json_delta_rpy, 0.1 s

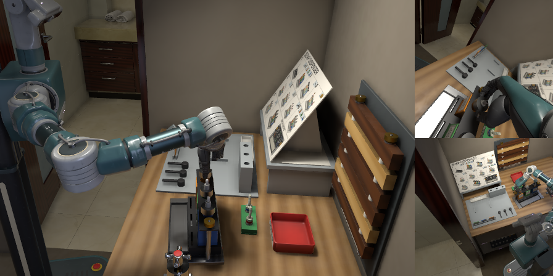R 539 -311 157, 0 0 -100, 16 99 0, 28, tips 15 25 124, 24 68 125, 6 69 124, -10 41 58, -21 40 53. Base. Camera 357 -1204 750, 18 86 -47, 98 -19 2

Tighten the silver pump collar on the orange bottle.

{"arm": {"position": {"x": -0.4, "y": 0.1, "z": 0.2}, "rotation": {"roll": 0.0, "pitch": 0.2, "yaw": -11.4}, "grip": 0.14, "thumb": {"thumb_x": 0.0, "thumb_y": 2.0, "thumb_z": -0.6}, "index": {"index_x": 0.0, "index_y": -1.3, "index_z": -0.1}}}
